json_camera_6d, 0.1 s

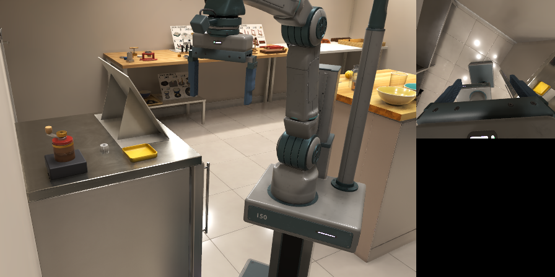R 25 -92 743, -3 92 38, -90 -19 38, 110. Base. Camera 552, 3 -92 -38
{"arm": {"position": [0.025, -0.092, 0.743], "rotation": [-0.425, 0.337, -0.840, -0.905, -0.187, 0.383], "gripper": 0.110}, "base": [0.000, 0.000, 0.000]}

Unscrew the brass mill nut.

{"arm": {"position": [0.025, -0.092, 0.743], "rotation": [-0.425, 0.336, -0.841, -0.905, -0.187, 0.383], "gripper": 0.110}, "base": [0.026, -0.001, -0.045]}
